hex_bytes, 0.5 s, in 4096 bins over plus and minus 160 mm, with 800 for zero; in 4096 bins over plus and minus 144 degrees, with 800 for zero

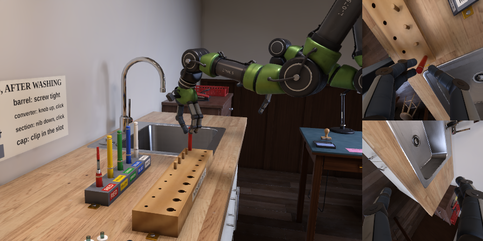R 304 164 1342, -56 70 44, -54 -72 44, 126, tips 0 -75 146, 12 74 147, -12 74 147. L 33 242 1048, 12 98 -16, -63 20 75, 22, tips 0 20 146, 12 -20 147, -12 -19 147. Base. Camera 365, 0 20 98, 100 -2 0

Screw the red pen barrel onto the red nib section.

8008008008008008000008008008008008008008008008007FF7FD80C800800800E848007C780480083B80880083F7FF800800800
